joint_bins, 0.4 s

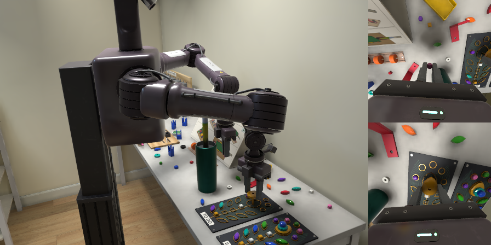R joints 83 22 -108 96 -70 -8 133, 431 -65 857, 0 0 -100, 49 -87 0, 40. L joints 95 41 -111 117 -72 -6 -10, 390 148 918, 0 0 -100, 9 -100 0, 13. Torso joints 781. Base. Camera 96 -957 1460, 11 94 -33, 99 -13 -5

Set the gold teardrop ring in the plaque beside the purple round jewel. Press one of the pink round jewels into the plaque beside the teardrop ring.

127 128 127 127 129 127 126 70 128 128 128 128 128 128 128 0 128 128 128 128
